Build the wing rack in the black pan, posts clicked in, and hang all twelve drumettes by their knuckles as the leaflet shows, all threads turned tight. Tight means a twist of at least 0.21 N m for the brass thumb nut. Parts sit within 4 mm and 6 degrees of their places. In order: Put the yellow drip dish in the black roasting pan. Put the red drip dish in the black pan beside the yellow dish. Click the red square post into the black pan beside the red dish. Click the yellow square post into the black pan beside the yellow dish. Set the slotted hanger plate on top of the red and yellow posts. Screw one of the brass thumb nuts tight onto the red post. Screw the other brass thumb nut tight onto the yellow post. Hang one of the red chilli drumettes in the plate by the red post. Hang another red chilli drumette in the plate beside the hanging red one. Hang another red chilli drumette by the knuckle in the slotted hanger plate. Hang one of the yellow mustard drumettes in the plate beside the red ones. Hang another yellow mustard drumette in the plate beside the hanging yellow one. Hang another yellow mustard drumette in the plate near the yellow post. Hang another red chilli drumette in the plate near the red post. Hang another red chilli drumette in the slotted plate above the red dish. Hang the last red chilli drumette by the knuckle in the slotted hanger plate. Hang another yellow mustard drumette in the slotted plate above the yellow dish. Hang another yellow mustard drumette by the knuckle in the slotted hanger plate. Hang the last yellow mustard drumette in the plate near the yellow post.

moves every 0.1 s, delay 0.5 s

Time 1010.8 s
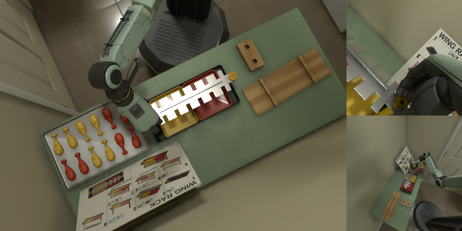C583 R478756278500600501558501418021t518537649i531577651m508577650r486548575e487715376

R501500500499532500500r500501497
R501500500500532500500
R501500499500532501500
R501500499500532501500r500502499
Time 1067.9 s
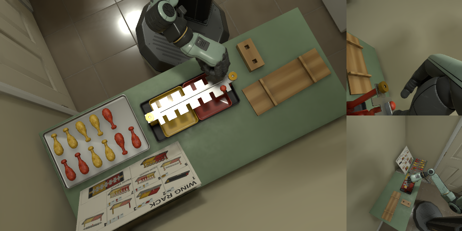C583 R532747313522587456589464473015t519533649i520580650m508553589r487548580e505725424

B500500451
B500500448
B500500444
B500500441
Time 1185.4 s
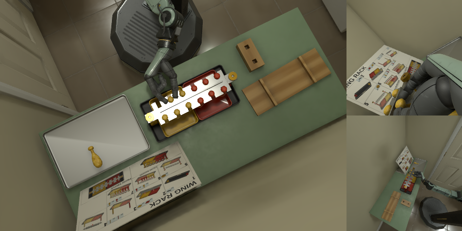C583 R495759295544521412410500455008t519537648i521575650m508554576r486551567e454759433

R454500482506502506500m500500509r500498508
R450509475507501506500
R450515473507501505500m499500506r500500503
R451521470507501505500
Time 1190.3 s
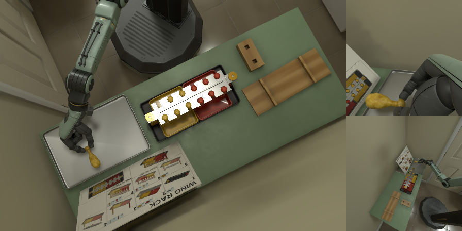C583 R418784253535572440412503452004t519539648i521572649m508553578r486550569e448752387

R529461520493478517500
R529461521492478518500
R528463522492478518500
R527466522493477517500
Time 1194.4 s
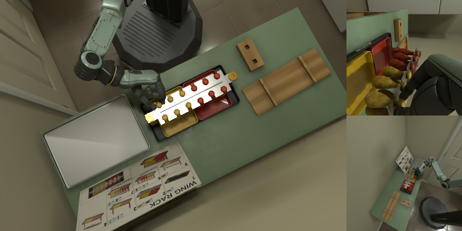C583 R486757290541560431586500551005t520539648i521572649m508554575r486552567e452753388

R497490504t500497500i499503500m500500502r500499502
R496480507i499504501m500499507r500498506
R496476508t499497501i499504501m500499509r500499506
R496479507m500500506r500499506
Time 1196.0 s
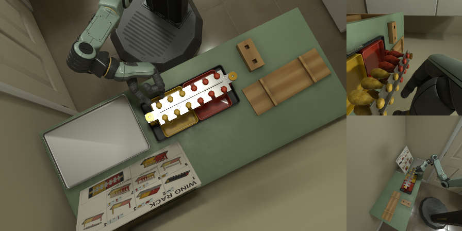C583 R484747292541560431586501552016t519531648i520581650m508552588r487549580e451752385

R518492481496494506500
R509495490497497503500
hold
hold
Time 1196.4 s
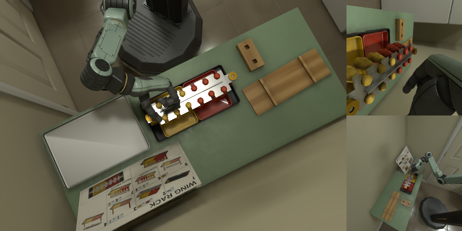C583 R496742279542560432577517561035t519519649i520594650m508552589r487549580e455744370

R500500501500500500500
Rt500503500i500499500
R507502505501502499500t500507500i500495500
R516505512502504497500
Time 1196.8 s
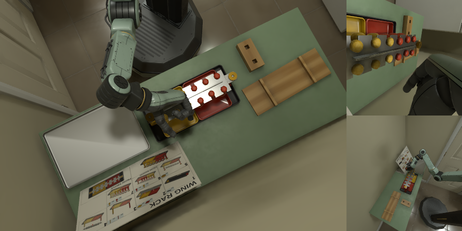C583 R505738269543559432569527567038t519517649i519595650m508552589r487549580e460737360

R529508521503506495500t500505500i500494500
R540511529505508494500t500504500i500494500
R548514534506510492500t500504500i500494500
R550515536506511491500t500505500i500494500
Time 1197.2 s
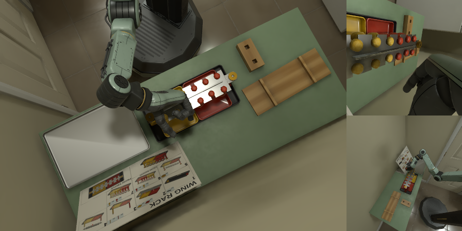C583 R505738270543559432569528567037t519517649i519595650m508552589r487549580e460737360

R548514535505511492500t500505500i500494500
R544512533504510492500t500505500i500493500
R535510525503507493500t500506500i501493500
R524507517503505495500t500506500i501493500
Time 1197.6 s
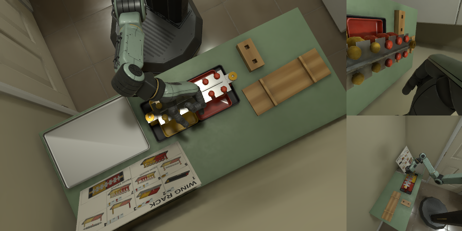C583 R517742278540560431576520561027t519524649i520588650m508552589r487549580e465743369

R512504509t500506500i501493500
Rt500505500i501494500
R500500500t500506500i501493500
Rt500506500i501494500
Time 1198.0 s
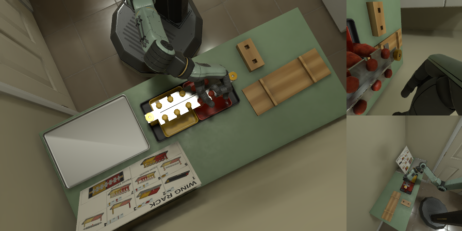C583 R538748293535561429587505548017t519530649i520581650m508552589r487549580e471752386

Rt500506500i501493500
Rt500506499i500494499
R500503500t500506499
R500511500t500506500
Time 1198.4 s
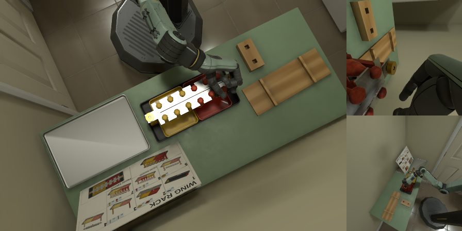C583 R544750298534562429590501544006t519537649i521572651m508552589r487549580e471753391

R499517501i500499500
R498517503500500499500t500502499i500497499
R498512504t500504498i501494498m500500497r500500497
R498505504
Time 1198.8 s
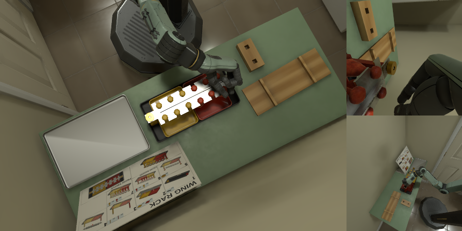C583 R544750298535562430590500545000t520544649i522564651m508552589r487549580e471753391

R498501504i501495499m500500496r500500496
Rm500500497r500500497
R500498500i501494499m500500497r500501497
R501492498t501507498i501491497
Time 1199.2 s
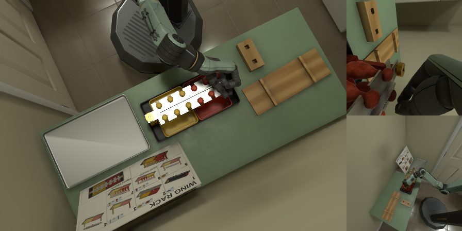C583 R544756298535562430589500545000t519548649i522564651m508552589r487549580e470755394

R501486497t501511497i502488496m500500497r500501497
R500483498t502513496i502488496m500500496r500501497
R500486500t501514495i502487495r500501497
R500492500t501509498i501493498m500501497r500501498
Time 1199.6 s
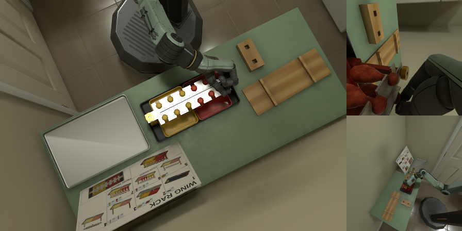C583 R543757300535561430590500545000t519548649i522563651m508552585r487549575e469755396

Rt501510497i501492497m500501499r500500499
Rt502513496i502489496m500501498r500500498
Rt501504498i501497499m500501497r500501498
Rm500500501r500500501
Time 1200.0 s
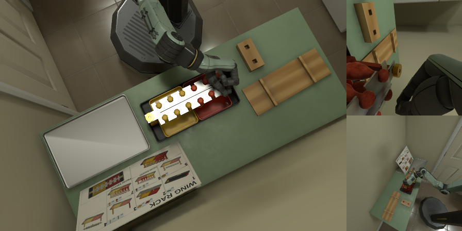C583 R544752299535562430589500545000t519548649i523561650m508552581r486550572e470754393

Rt501503498i501497499m500499503r500499503
R497499498499499501500t500502499i500499499m500499504
R489496492497497502500t500490501i498511502m500499505r500499504
R479491485496493504500t500475501i497527502m500500507r500499506
R468486476494488506500t501469500i498528500m500500507r500499507
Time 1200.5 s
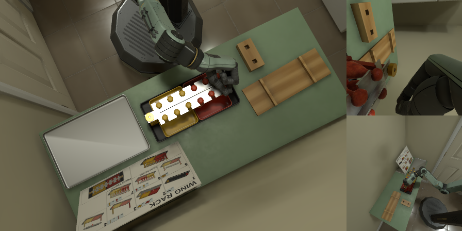C583 R544750299535562430590500545000t519548649i523562650m508554577r486551568e471754392

R459483469491485508500t500478499i498522498m500500506r500499506
R454482465489484509500i499512498m500500503
R453481465489485509500t500497500i499505499
R455481467489486509500
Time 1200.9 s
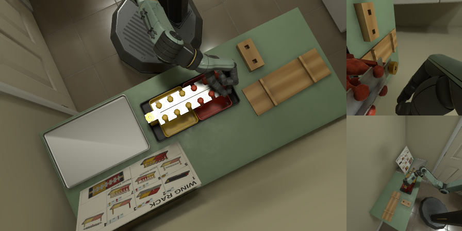C583 R541750298536561429589502546000t519546648i522565651m508553581r486550572e470754391

R461484472491488508500
R472488480493491506500
R484492488495495504500t500501500i500499500
R493496495
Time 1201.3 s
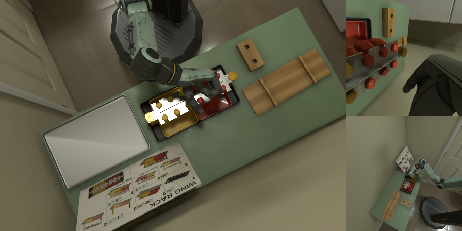C583 R525743285545556430576518562038t519517648i520595650m508552589r487549580e467747376

R499499499500500501500
hold
hold
R504503508501502499500t500503500i500497500
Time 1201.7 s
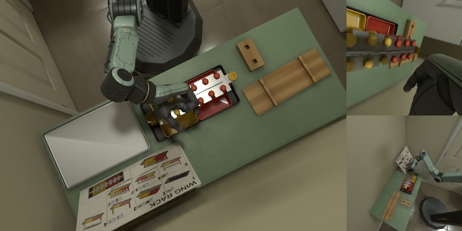C583 R509736273552551431560535572040t519516649i519596650m508552590r487548580e461738362

R510506518503504498500t500505500i500495500
R517509529506507496500i500495500
R523511538508510494500t500504500i500495500
R526514546509512493500t500504500i500495500
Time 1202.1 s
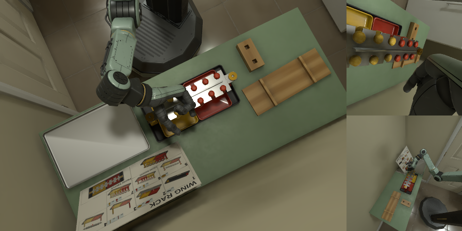C583 R507735272552551431559537572038t519517649i519596650m508552590r487548580e460737360

R527515549509512492500i500494500
R527515550509513492500t500504500i500495500
R527515549509513492500t500504500i500494500
R526514545508512493500t500504500i500494500
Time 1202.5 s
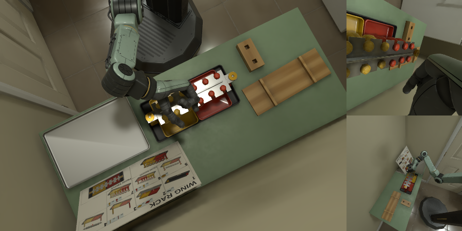C583 R511737279550552431564532570032t519520649i519591650m508552590r487548580e462742367

R523512540507510494500t500504500i501494500
R517509530505507495500t500504500i501494500
R511506519503505497500t500504500i501494500
R505503509t500505500i500494500
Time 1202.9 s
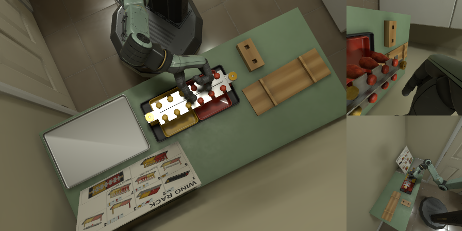C583 R522744300541557429579515559025t519525649i520585650m508552590r487548580e465753388

R501501503500500499500t500505500i500494500
R500500500t500505500i501494500
Rt500505500i501494500
Rt500505500i501494500
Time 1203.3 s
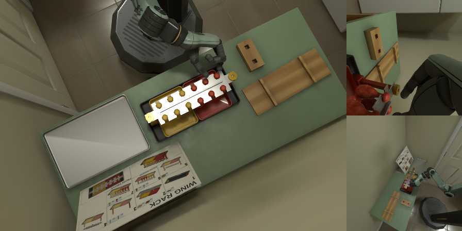C583 R532749317535561429589502546017t519529649i521578650m508552590r487548580e464758408

Rt500505500i501494500
Rt500505500i501495500
Rt500505500
R500504500t500505500
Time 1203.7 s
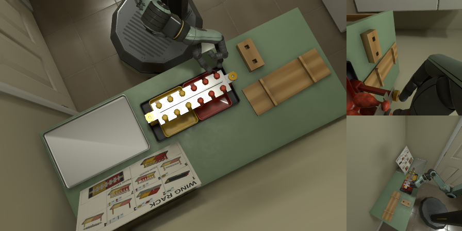C583 R533750320535561429590500544007t520535649i521571650m508552590r487548580e463759411

R500511500t500505500
R500516500t500506500
R501517499t500502499i500499500
R501513498t500504498i500497499m500500498r500500498
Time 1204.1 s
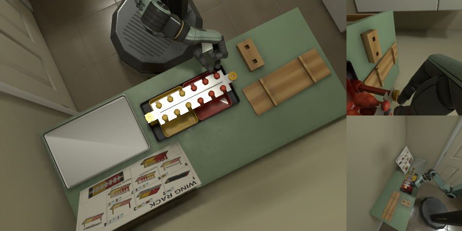C583 R533750320535561429590500544000t520541649i523564651m508552590r487548580e464759411

R502506497t500504499
R502501496t500505499i500496499m500500496r500500496
R502500496m500500496r500500496
R501500497m500500496
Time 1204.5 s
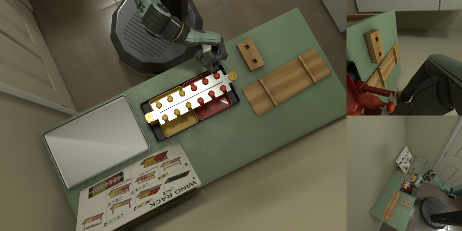C583 R533754319535561429590500544000t520546649i523562650m508552590r487548580e463759413

Rt500503499i500497499m500500498r500501498
R499496501t501507498i501494498r500501500
R499490504t501509497i501492497m500500499r500501498
R499486504t501506498i501496499m500500498
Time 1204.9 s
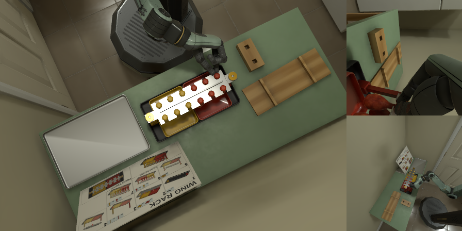C583 R534758318535561429590500544000t519547649i522562650m508553587r487549578e463759413

R499483502t501504499i500499500m500500501r500499500
R499487500t501506498i500498499m500500502r500499502
R500494499t501512497i501491497m500500501r500500501
Rt501509497i501494498m500500497r500501498
